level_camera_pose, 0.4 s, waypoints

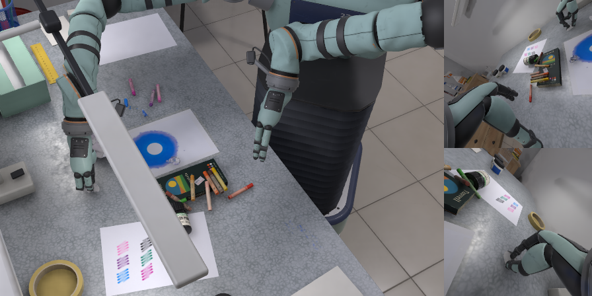R -235 949 685, 0 100 0, -2 0 -100, 0, tips 16 30 105, 18 48 105, 6 37 62. L 125 877 760, 0 100 0, 28 0 96, 81, tips 13 10 103, 18 -89 104, 3 -89 105. Camera 963, 3 77 64, 100 -4 0
R441737421500600500498500400000t500500500i500500500m500500500 L531719440500600500528500596081t500500500i500500500m500500500

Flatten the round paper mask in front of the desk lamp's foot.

R441738421500600500498500400000
